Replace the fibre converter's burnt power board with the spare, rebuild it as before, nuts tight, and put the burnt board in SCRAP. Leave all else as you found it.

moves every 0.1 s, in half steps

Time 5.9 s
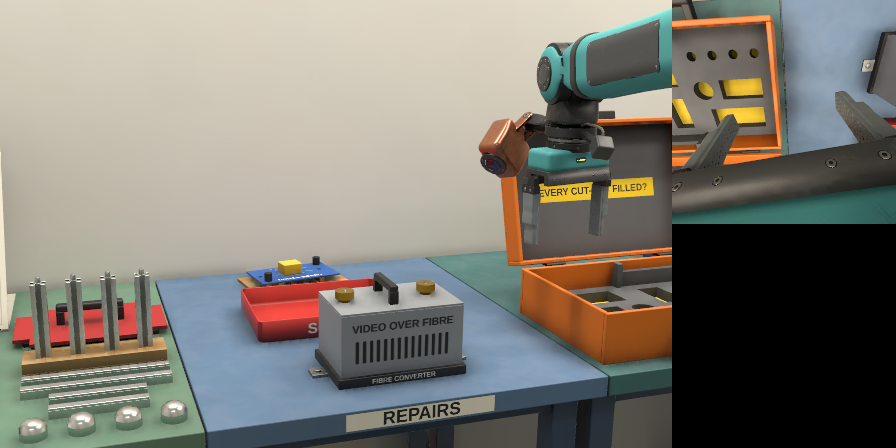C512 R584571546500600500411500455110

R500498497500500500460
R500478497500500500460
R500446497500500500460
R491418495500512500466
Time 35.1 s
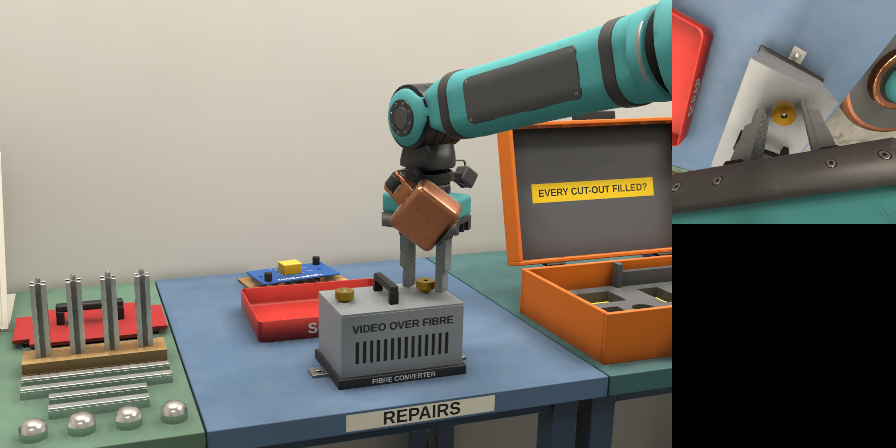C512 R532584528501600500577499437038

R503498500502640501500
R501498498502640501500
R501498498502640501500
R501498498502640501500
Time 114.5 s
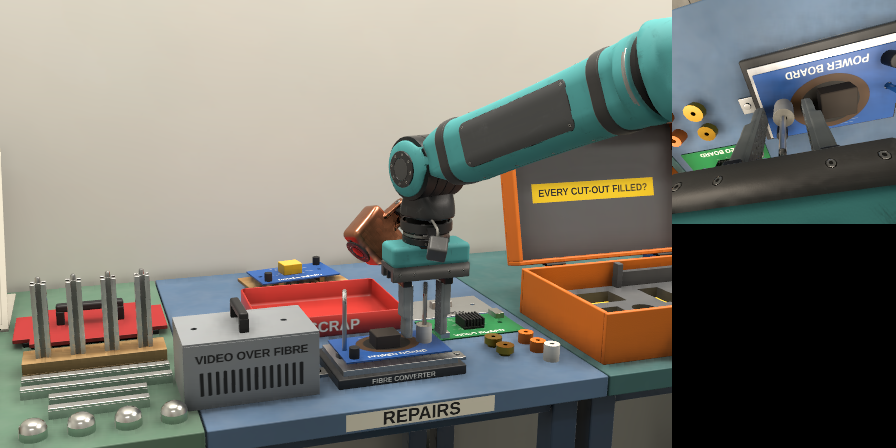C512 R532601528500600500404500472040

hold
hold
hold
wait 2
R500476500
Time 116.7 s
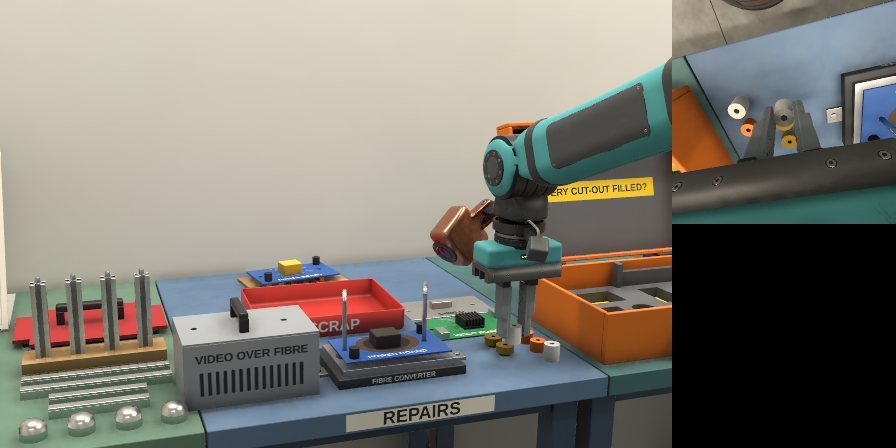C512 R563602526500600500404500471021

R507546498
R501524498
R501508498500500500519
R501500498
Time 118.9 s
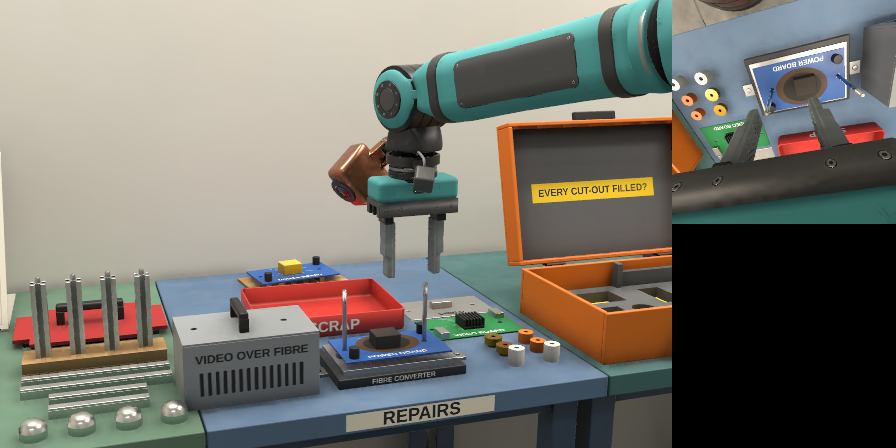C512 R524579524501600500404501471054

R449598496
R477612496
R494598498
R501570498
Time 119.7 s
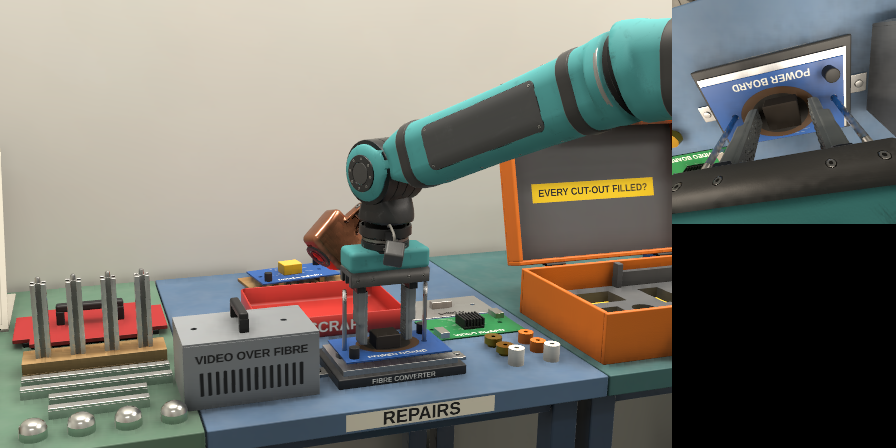C512 R518601524500600500404500471054

R501498498500500500460
R501498498500500500460
R501498498500500500460
R501498498500500500490
R501498498500500500490
R501498498500500500490
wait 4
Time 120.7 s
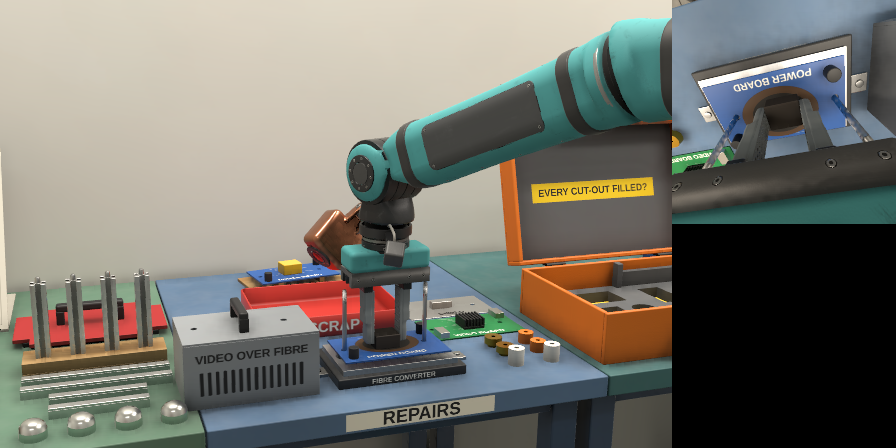C512 R518601524500600500404500471035

R501482498
R501466498
R501444498
R501432498
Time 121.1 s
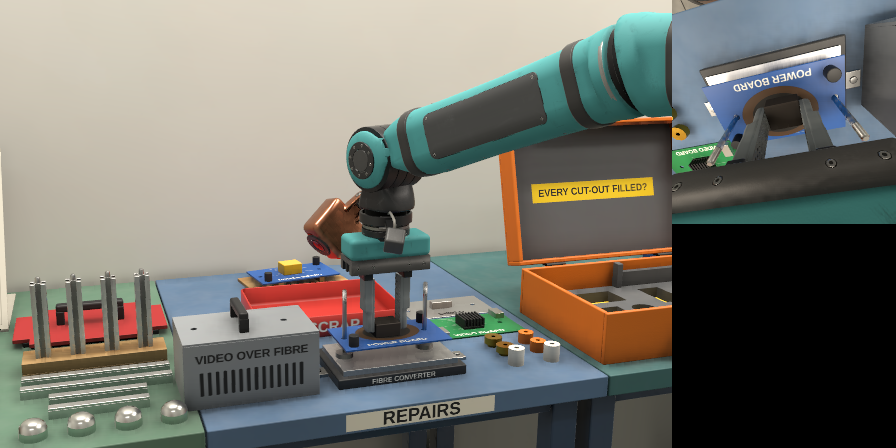C512 R518595524500600500404500471035

R500422500
R500420500
R500420500
R497422503
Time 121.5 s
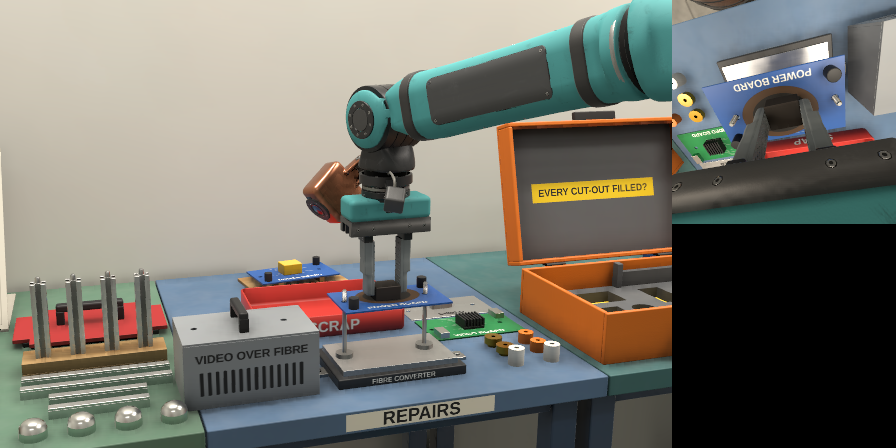C512 R518582524500600500404500471035

R487432525500502500500
R472446555
R457480586
R451512600500502500500
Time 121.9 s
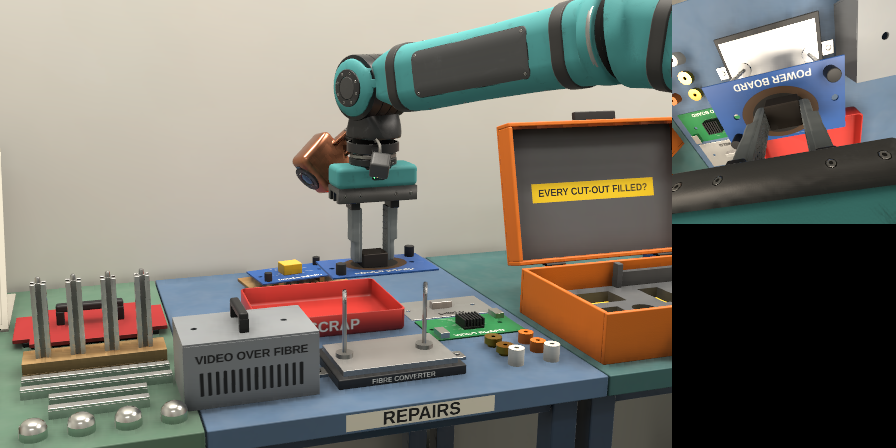C512 R513575534500600500404500472035

R448536607
R448546607502502501500
R448548607502502501500
R447550604
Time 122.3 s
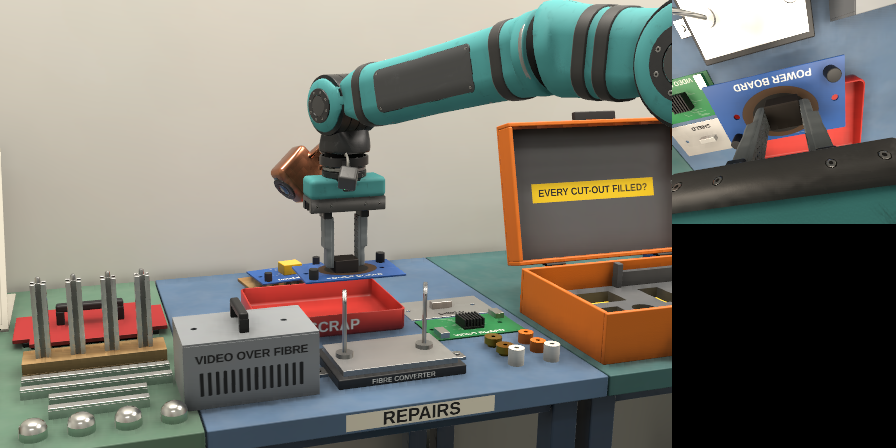C512 R503583553500600500404500473035

R448550607
R450552601500502500500
R459552583
R471552559502502501500
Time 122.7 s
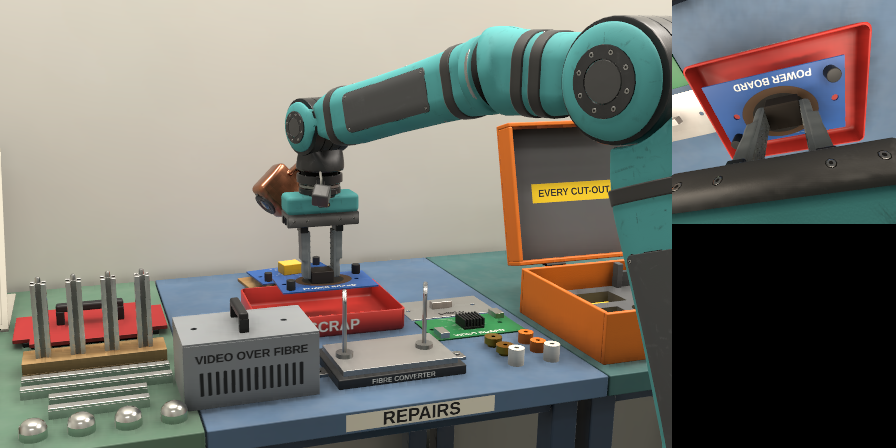C512 R495593569500600499403500474035

R484534531
R495516512
hold
hold
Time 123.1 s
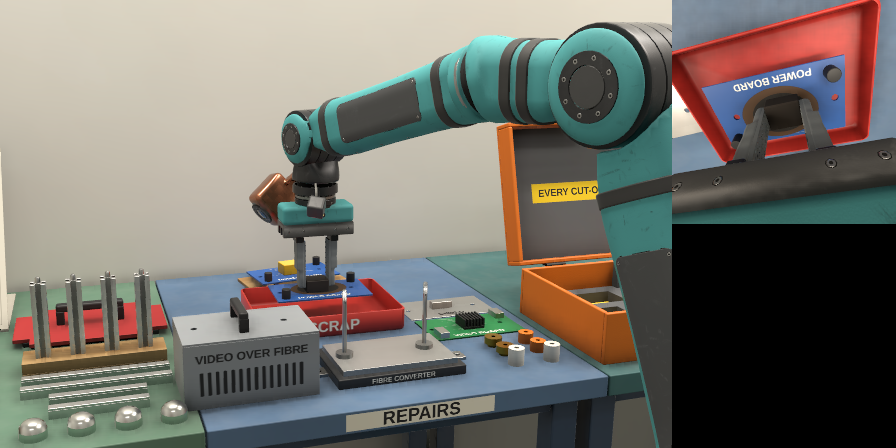C512 R494596572500600500403500474035

hold
R501524498
R501548498
R501560498
R503552500
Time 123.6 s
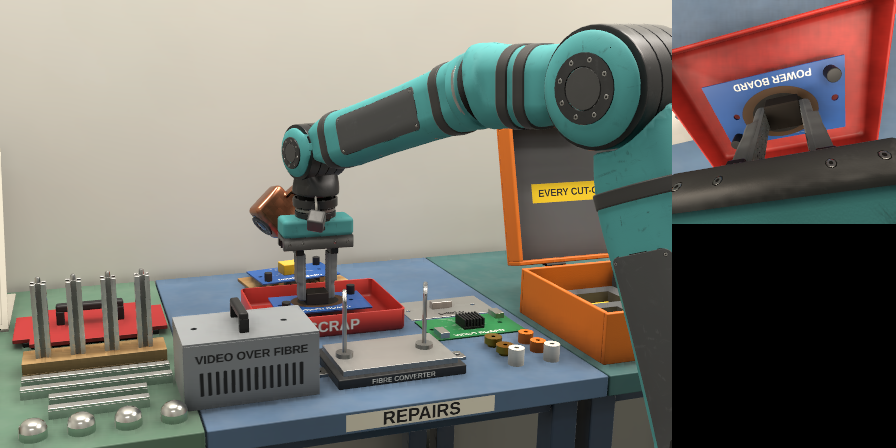C512 R494603572500600500403500474035

R503530500
R501512498500500500519
hold
hold
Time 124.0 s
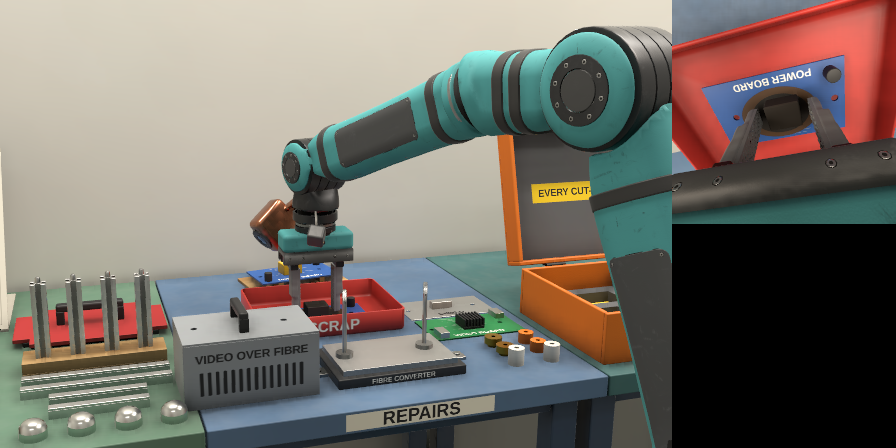C512 R494607572500600500403500474054

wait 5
R503498500
hold
hold
R504472498
R501450506500492500500
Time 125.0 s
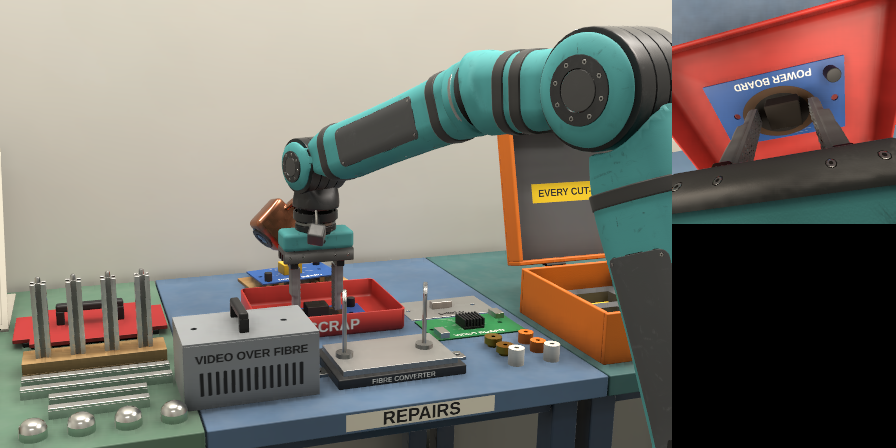C512 R494606572500600500403500474054

R492436538500458500500
R482444578500416500494
R471464614500386500500
R468476629500372500500
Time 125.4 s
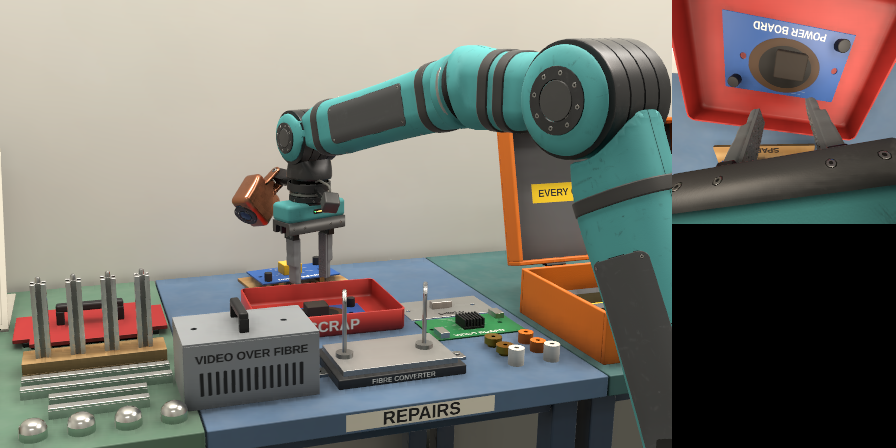C512 R490597585500600500426500432048

R469484635500370500500
R467486637500370500500
R467486637500370500500
R468490632500374500500
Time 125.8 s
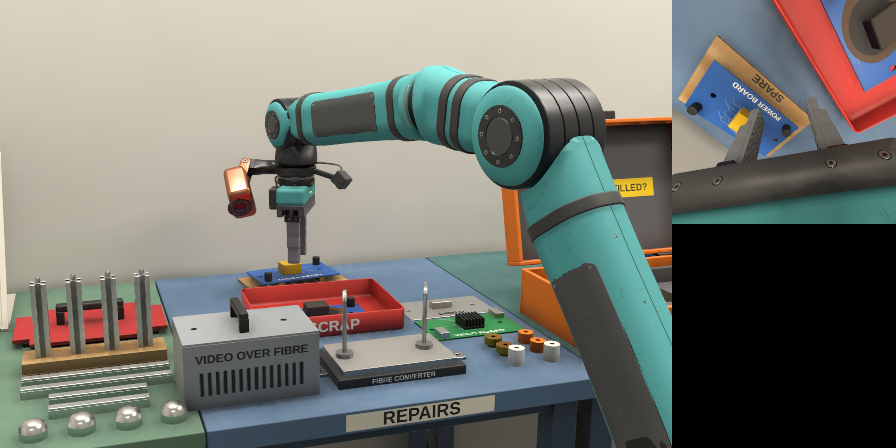C512 R485595609500600500495500400048

R475504612499390502500
R481520583500414500500
R490520546500448500500
R496510520502474501500
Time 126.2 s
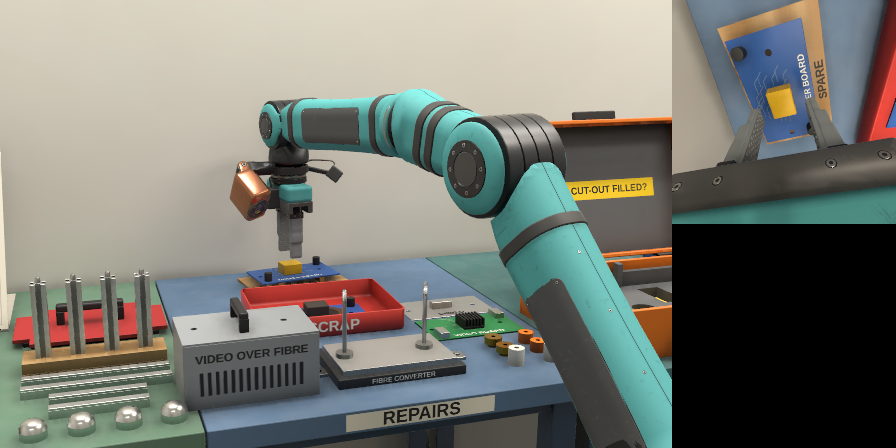C512 R481597622500600499541499409048

hold
hold
hold
R501516498
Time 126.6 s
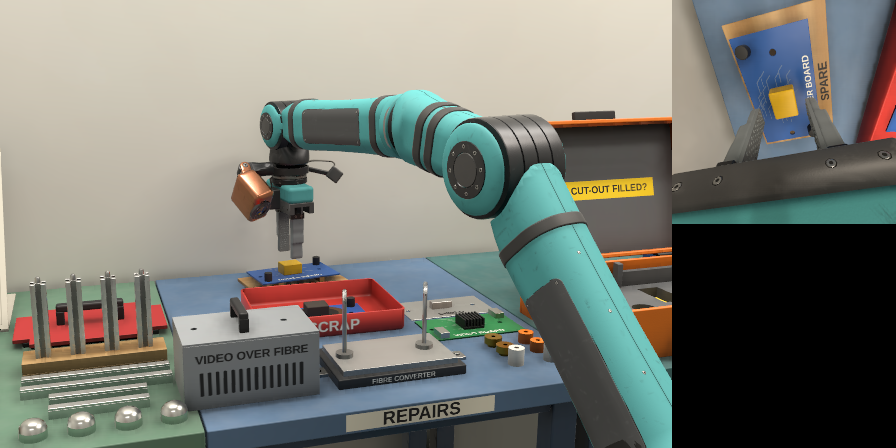C512 R481597622500600500543500410048

R501530498
R501536498
R501530498
R501518498
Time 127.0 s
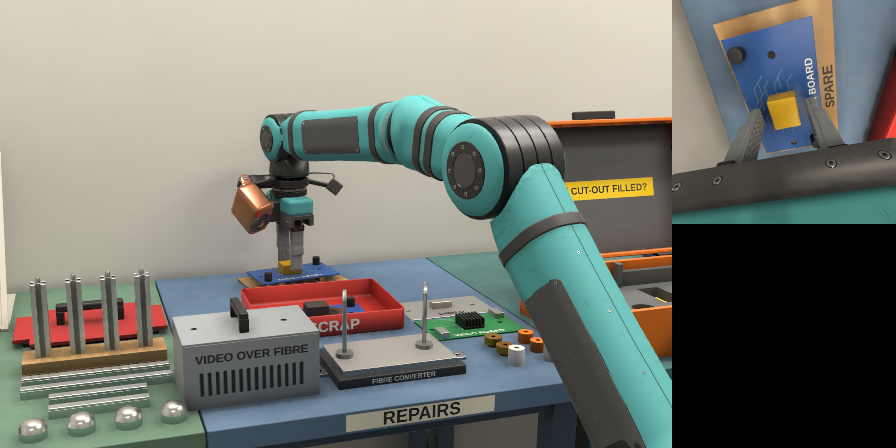C512 R481603622500600500543500410048

hold
hold
hold
R501496498500500500460
R501496498500500500460
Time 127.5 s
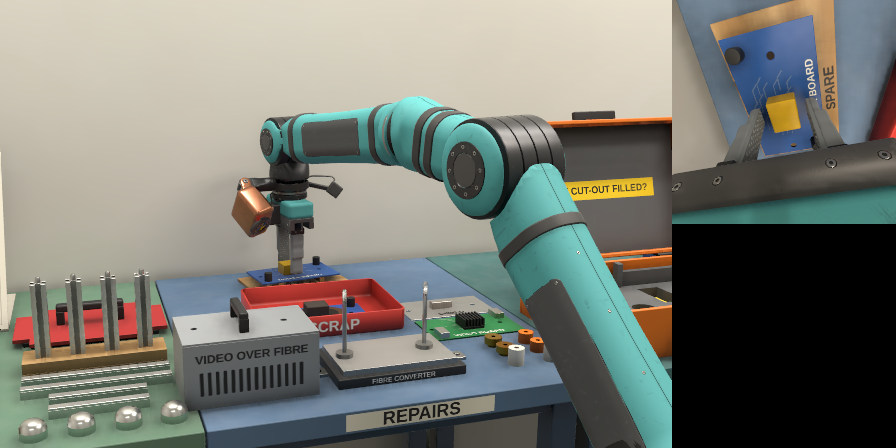C512 R481604622500600500543500410044

R501496498500500500460
R501496498500500500490
R501496498500500500490
R501496498500500500490
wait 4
R507476488
R512456473500502500500
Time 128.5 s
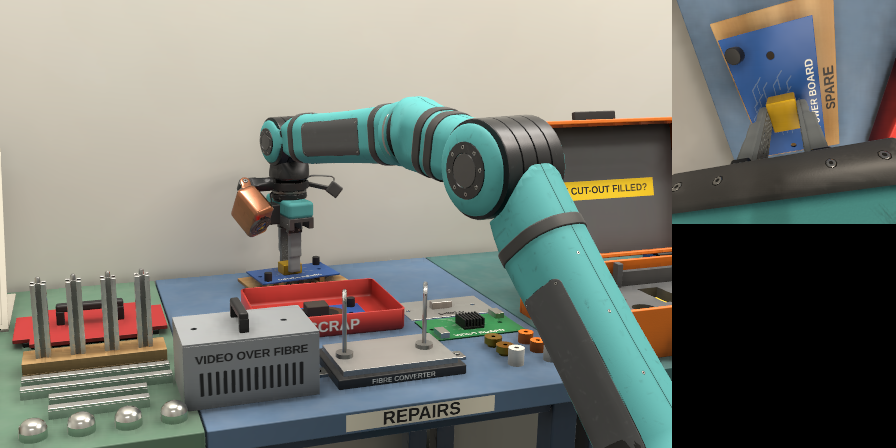C512 R481604622500600500543500410029

R524444440
R534448409500504500500
R542456390500506500500
R546460382500506500500
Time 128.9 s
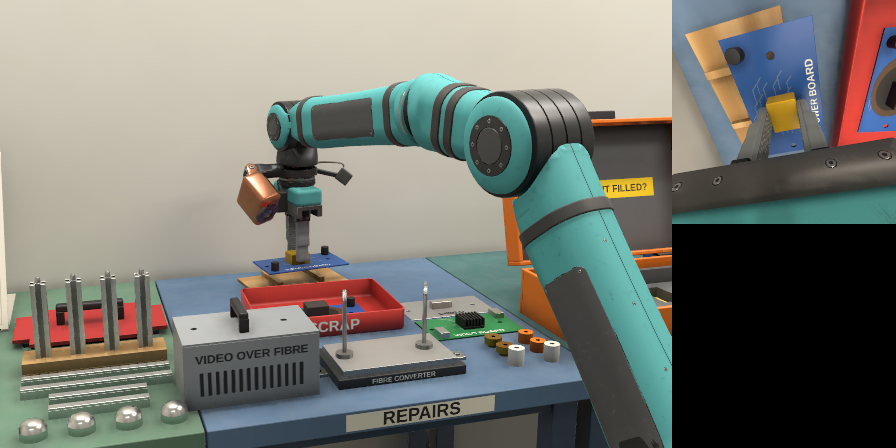C512 R486596609500600500541500409029

R546464382500506500500
R546464379
R546464379500504500500
R546462379500504500500
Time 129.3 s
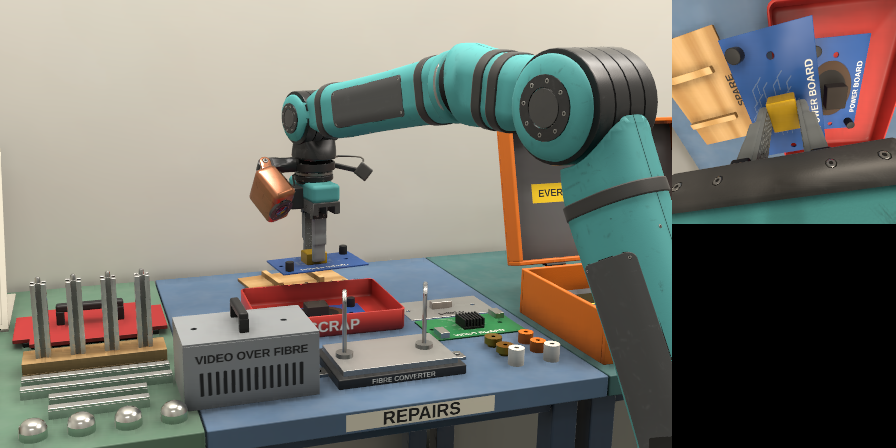C512 R494590589500600500538500408029

R547464381498506499500
R546464382498506499500
R546464382497506500500
R546462382499506502500
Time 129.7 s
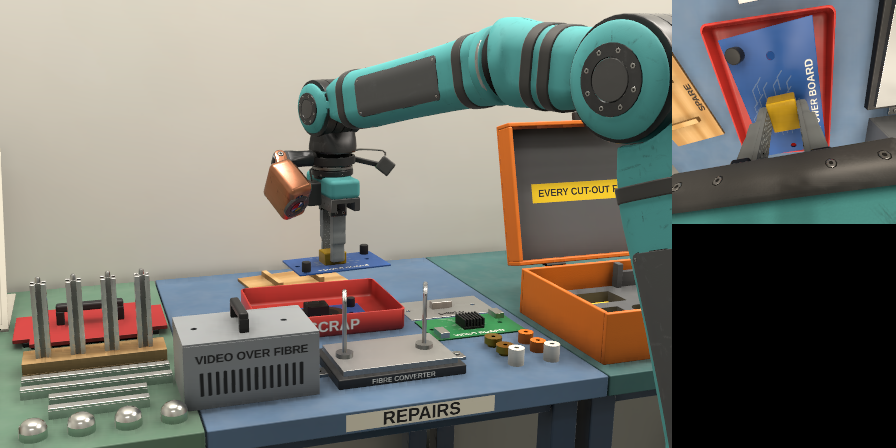C512 R501584569500600500535500406029

R547462381
R547462381500504500500
R546464379500504500500
R546464379500506500500
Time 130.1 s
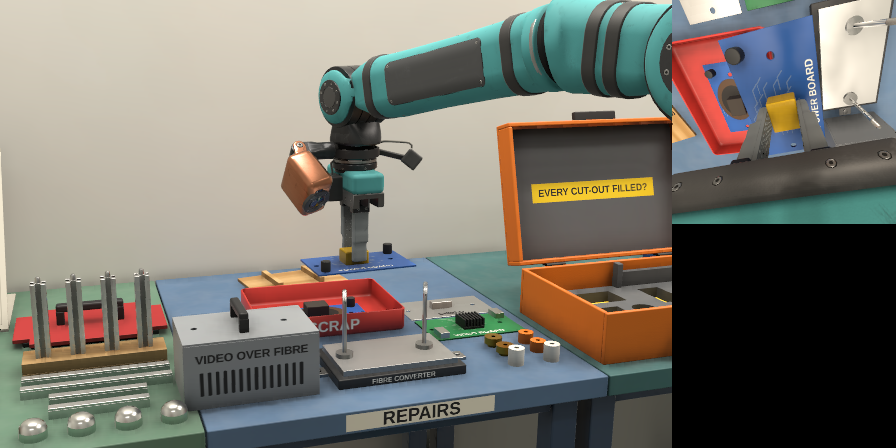C512 R509579548500600500533500405029

R546468379498506499500
R546476385498506499500
R538498404
R529518431500504500500
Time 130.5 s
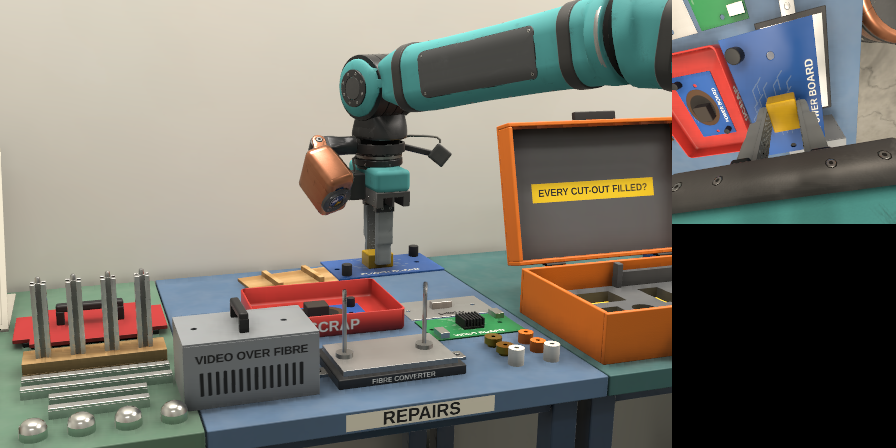C512 R516575529500600500530500404029

R516522462
hold
hold
hold
R500500497
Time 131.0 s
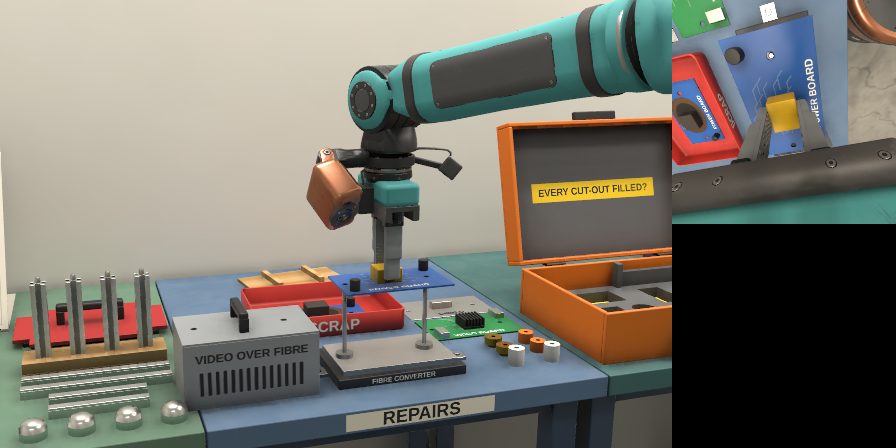C512 R518578524500600500528500404029

R500502497
R500510497
R501514498
R501512498
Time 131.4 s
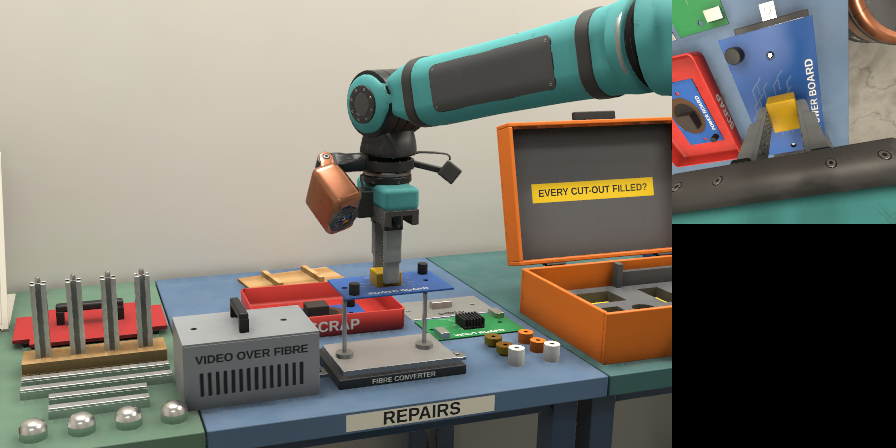C512 R518580524500600500528500404029

hold
hold
hold
R501518498
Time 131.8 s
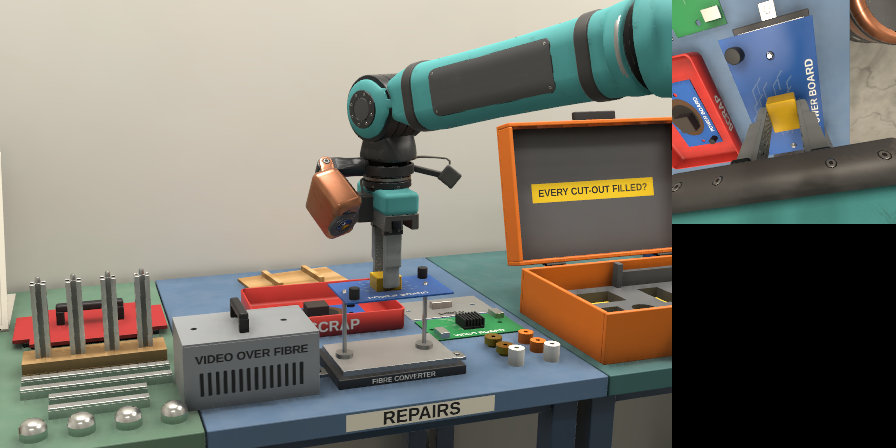C512 R518581524500600500528500404029

R501540498
R501562498
R501568498
R501568498
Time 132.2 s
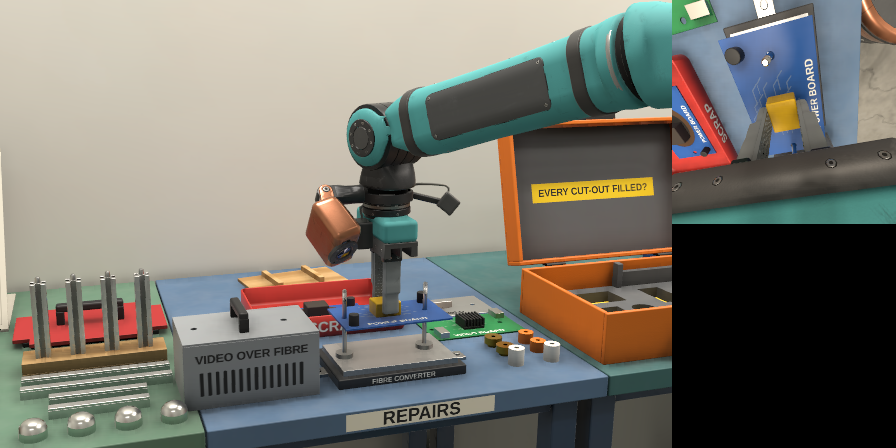C512 R518591524500600500528500404029

R501564498
R501552498
R501540498
R501522498
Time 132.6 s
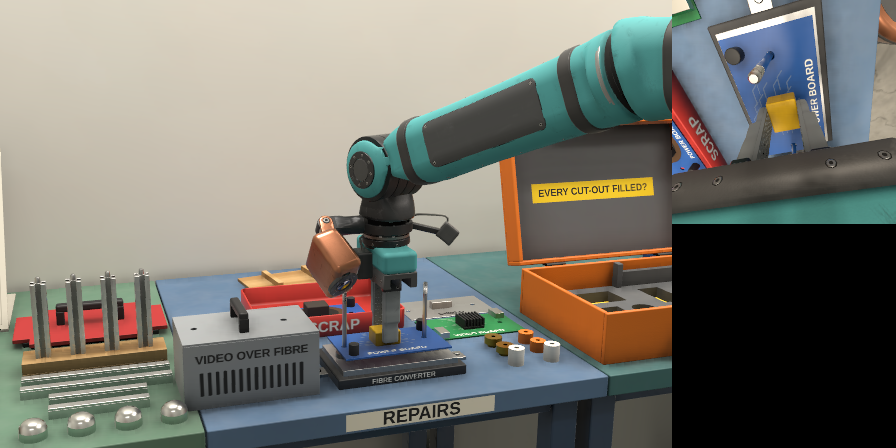C512 R518601524500600500528500404029

R501510498500500500519
hold
hold
hold
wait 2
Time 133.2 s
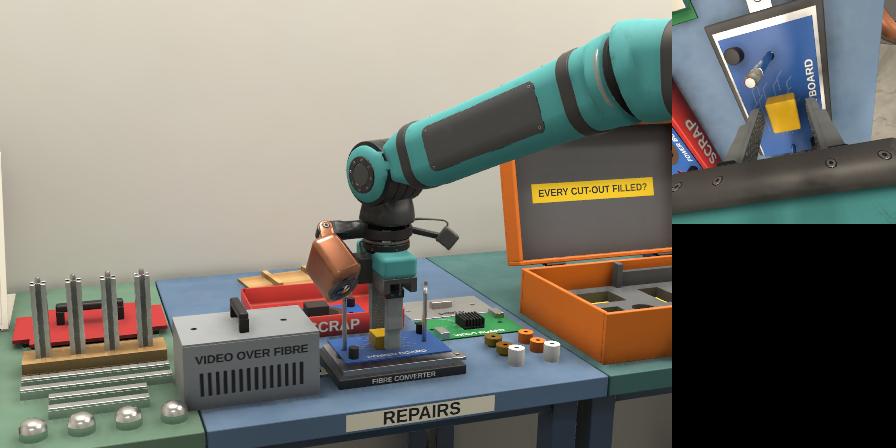C512 R518601524500600500528500404048

R503480500
R503458500500504500500
R501422498500526500500
R504396498500552500492
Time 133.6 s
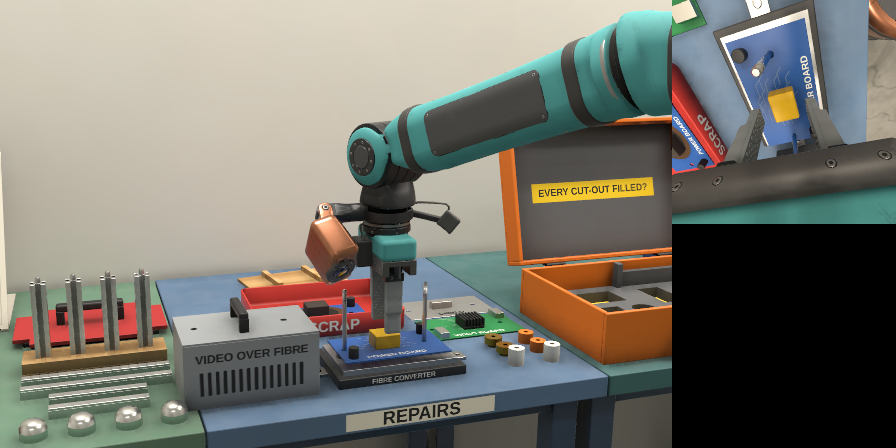C512 R518594524500600500521500402048

R524384499500570500500
R551394501500578500500
R587432502502580501500
R613472505500582500500
